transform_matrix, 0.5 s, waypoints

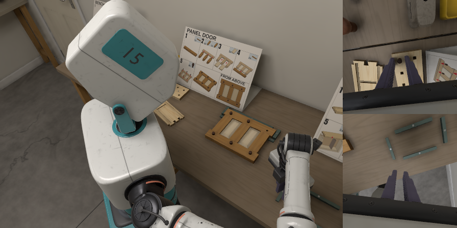R 442 -250 137, 1 0 -100, 4 -100 0, 18. L 302 528 30, 0 1 -100, 88 48 0, 28. Base. Camera 92 -547 994, 13 67 -73, 93 -34 -15
right matrix: 0.999 0.045 0.005 0.442 0.045 -0.999 0.001 -0.250 0.005 -0.001 -1.000 0.137; gripper: 0.018
left matrix: -0.483 0.876 -0.004 0.302 0.876 0.483 0.006 0.528 0.007 -0.001 -1.000 0.030; gripper: 0.028
base: 0.000 0.000 0.000

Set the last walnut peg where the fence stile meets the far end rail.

right matrix: 0.999 0.044 0.005 0.442 0.044 -0.999 0.000 -0.250 0.005 0.000 -1.000 0.137
left matrix: -0.484 0.875 -0.003 0.302 0.875 0.484 0.006 0.528 0.007 0.001 -1.000 0.033; gripper: 0.000
